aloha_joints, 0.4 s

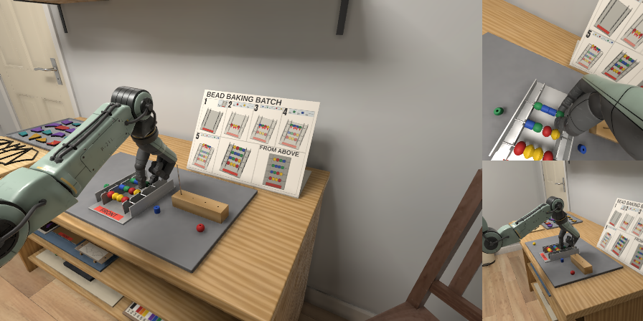R joints 3 16 97 5 -93 19, 611 21 817, -26 27 -93, 91 -26 -33, 3, tips 19 40 148, 21 71 150, 8 54 76, -14 51 67. Torso joints 636. Base. Camera 90 -430 1208, 85 27 -45, 30 -95 1
[0.059, 0.271, 1.699, 0.083, -1.631, 0.327, 0.03, 0.019, 0.040, 0.148, 0.021, 0.071, 0.150, 0.008, 0.054, 0.076, -0.014, 0.051, 0.067, 0.636, 0.000, 0.000, 0.000]

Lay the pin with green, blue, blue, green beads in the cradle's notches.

[0.069, 0.268, 1.688, 0.098, -1.619, 0.322, 0.00, 0.020, 0.049, 0.146, 0.022, 0.062, 0.147, 0.008, 0.054, 0.076, -0.014, 0.052, 0.067, 0.636, 0.000, 0.000, 0.000]
